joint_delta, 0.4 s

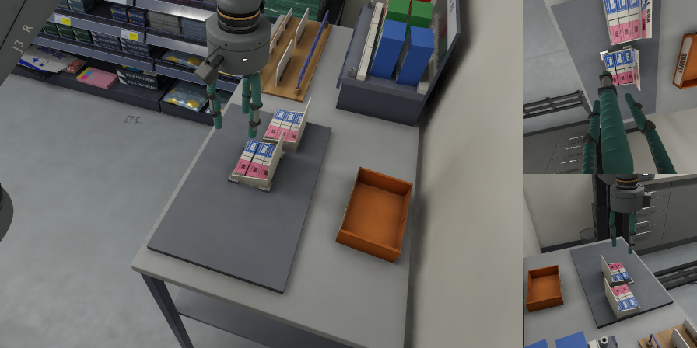R joints 31 -14 47 83 -15 59 -64, 607 -208 1000, -1 1 -100, 50 -87 -1, 65. Torso joints 869. Camera 122 -396 1483, 60 17 -78, 31 -95 4

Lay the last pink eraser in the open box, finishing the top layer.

R490500459489481559492553
